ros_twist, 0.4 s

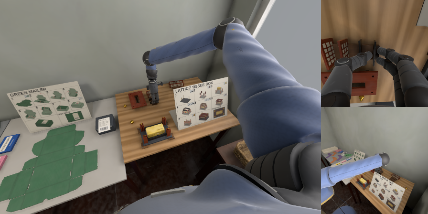R 825 -217 873, -7 0 -100, -100 1 7, 12, tips 0 -18 176, 15 16 178, -15 16 177. Base. Head -19 48. Camera 133 -32 1587, 63 -22 -75, -33 -94 0

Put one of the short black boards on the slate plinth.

twist: {linear: {x: -0.001, y: -0.001, z: -0.011}, angular: {x: 0.00, y: 0.00, z: 0.00}}
gripper: {position: 0.012}
thumb: {thumb_x: 0.000, thumb_y: 0.000, thumb_z: 0.000}
index: {index_x: 0.000, index_y: 0.000, index_z: 0.000}
middle: {middle_x: 0.000, middle_y: 0.000, middle_z: 0.003}
cmd_vel: {linear: {x: 0.000, y: 0.000}, angular: {z: 0.000}}
head: {pan: 0.00, tilt: 0.00}
